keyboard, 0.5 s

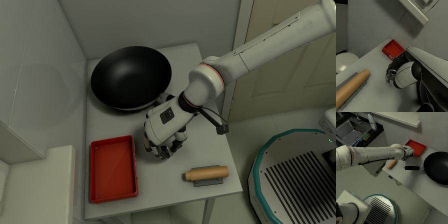R -55 748 345, 1 100 0, -95 1 -32, 6, tips 21 53 176, 34 80 178, 8 81 176, -15 61 79, -31 60 72. Base. Camera 1611, -7 84 54, 100 8 0

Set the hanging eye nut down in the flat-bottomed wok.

> a2 f34 w1 q1 x6 thumb 0 -2 1
